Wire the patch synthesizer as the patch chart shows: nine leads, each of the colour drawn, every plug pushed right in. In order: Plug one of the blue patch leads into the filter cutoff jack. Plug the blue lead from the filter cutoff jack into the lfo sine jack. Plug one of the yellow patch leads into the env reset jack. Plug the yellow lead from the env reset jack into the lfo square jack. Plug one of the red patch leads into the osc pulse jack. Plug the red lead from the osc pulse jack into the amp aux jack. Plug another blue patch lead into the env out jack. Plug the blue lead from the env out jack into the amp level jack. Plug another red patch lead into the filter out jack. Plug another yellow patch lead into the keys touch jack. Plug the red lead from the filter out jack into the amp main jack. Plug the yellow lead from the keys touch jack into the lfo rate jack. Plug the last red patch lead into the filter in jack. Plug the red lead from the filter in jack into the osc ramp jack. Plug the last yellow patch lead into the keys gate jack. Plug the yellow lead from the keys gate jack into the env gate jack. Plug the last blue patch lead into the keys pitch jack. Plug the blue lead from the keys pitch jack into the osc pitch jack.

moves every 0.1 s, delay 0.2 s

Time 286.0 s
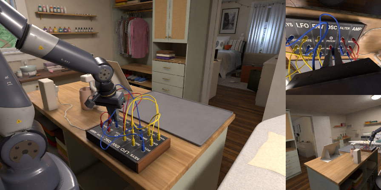C520 R475586413511595531406500534011e413482353

R499515498516500494500
R499514497516500494500
R500513497514500495500
R501511498512500495500
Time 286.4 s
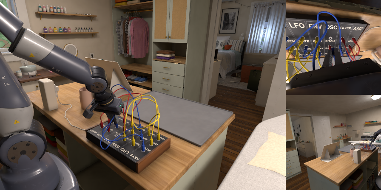C520 R475591413516586548406500533011e413482353

R501511499510500496500
R501512498508500497500
R501507499504500498500
hold
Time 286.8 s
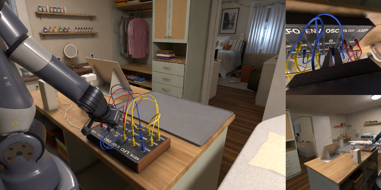C520 R474596412521576561406500533011e419482357

hold
hold
hold
hold
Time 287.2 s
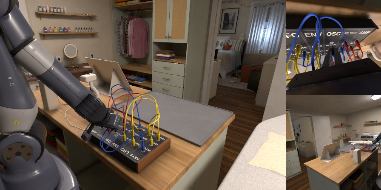C520 R474598412522575563406500533011e420482357

hold
R500501500
R501504500
R501505500
R501505500
R500505500
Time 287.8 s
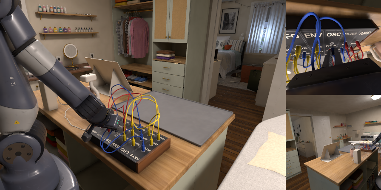C520 R475599412522575563406500533011e422482358

R500505499
R500506499
R501506500
R501506500499500501500
